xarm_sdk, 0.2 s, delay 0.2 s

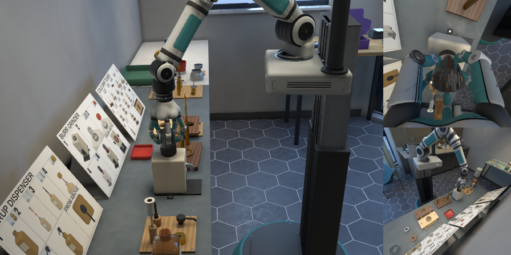R 513 301 215, 0 0 -100, -80 60 0, 52, tips 0 -33 146, 33 -11 146, 20 28 146, -20 28 146, -32 -10 146. Base. Camera 213 1560 864, 15 -89 -43, -99 -14 -4
arm.set_servo_cartesian([512.6, 300.8, 214.6, -179.9, 0.0, -126.7])
arm.set_gripper_position(278)
arm.move_thumb(0.0, -33.5, 146.1)
arm.move_index(33.1, -10.9, 146.3)
arm.move_middle(20.0, 27.8, 145.9)
arm.move_ring(-20.0, 27.5, 145.9)
arm.move_little(-32.1, -10.5, 146.2)
base.move(0.0, 0.0, 0.0)

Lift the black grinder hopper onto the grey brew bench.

arm.set_servo_cartesian([512.4, 300.3, 217.3, -180.0, -0.1, -81.9])
arm.set_gripper_position(197)
arm.move_thumb(0.0, -19.5, 140.2)
arm.move_index(14.1, -5.8, 138.3)
arm.move_middle(11.0, 13.6, 139.8)
arm.move_ring(-9.5, 11.5, 137.9)
arm.move_little(-13.6, -3.6, 138.2)
